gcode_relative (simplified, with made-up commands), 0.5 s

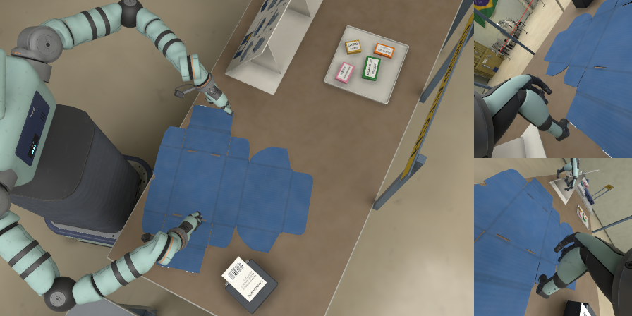R 565 -163 879, 9 -5 -99, 36 93 -2, 36, tips 13 6 95, 13 73 96, 5 37 62. L 567 245 877, 0 4 -100, -92 40 1, 38, tips 12 -4 97, 13 -73 96, 5 -37 63. Base. Camera 838 -368 2422, -11 28 -95, 98 19 -6

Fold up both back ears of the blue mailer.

T1 G91 G1 X50.4 Y-13.4 Z6.2 A4.6 B-3.4 C-10.4 S25.8
T1 M100 (thumb) 0.1 4.2 -2.4
T1 M100 (index) 0.1 -2.6 -1.5
T1 M100 (middle) -1.1 -0.4 0.1
T2 G91 G1 X36.3 Y-38.8 Z5.0 A1.3 B-4.9 C-19.5 S20.3
T2 M100 (thumb) 0.7 -12.5 -2.9
T2 M100 (index) 2.1 12.6 -5.4
T2 M100 (middle) -0.2 0.0 -3.4
